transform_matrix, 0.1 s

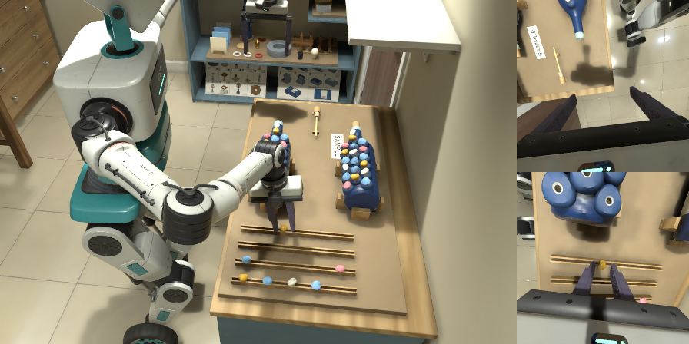R 465 -222 59, 17 -2 -98, 98 -12 18, 36. L 431 383 253, 0 0 -100, -99 12 0, 128. Base. Camera 385 -976 988, 1 72 -69, 100 -1 0
right matrix: 0.121 0.977 0.174 0.465 0.993 -0.119 -0.020 -0.222 0.001 0.175 -0.985 0.059; gripper: 0.036
left matrix: -0.121 -0.993 -0.001 0.431 -0.993 0.121 0.002 0.383 -0.001 0.001 -1.000 0.253; gripper: 0.128
base: 0.000 0.000 0.000

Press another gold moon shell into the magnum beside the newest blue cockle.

right matrix: 0.121 0.984 0.131 0.464 0.993 -0.120 -0.015 -0.222 0.001 0.132 -0.991 0.059
left matrix: -0.121 -0.993 0.000 0.431 -0.993 0.121 0.002 0.383 -0.002 0.001 -1.000 0.253
